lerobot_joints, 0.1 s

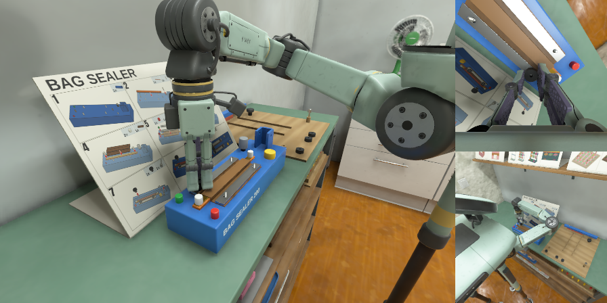R joints 36 99 -73 125 -72 98 -133, 555 174 91, -1 1 -100, -70 72 1, 23. Torso joints 607. Base. Camera 323 460 323, 46 -77 -45, -86 -51 0
{"j1.pos": 36.4, "j2.pos": 99.0, "j3.pos": -72.7, "j4.pos": 125.0, "j5.pos": -72.2, "j6.pos": 98.2, "j7.pos": -132.8, "grip.pos": 19, "t1.pos": 607.0, "forward.pos": 0.0, "left.pos": 0.0, "turn_left.pos": 0.0}

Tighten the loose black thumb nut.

{"j1.pos": 36.4, "j2.pos": 99.0, "j3.pos": -72.7, "j4.pos": 125.0, "j5.pos": -72.2, "j6.pos": 98.2, "j7.pos": -132.7, "grip.pos": 14, "t1.pos": 607.1, "forward.pos": 0.0, "left.pos": 0.0, "turn_left.pos": 0.0}
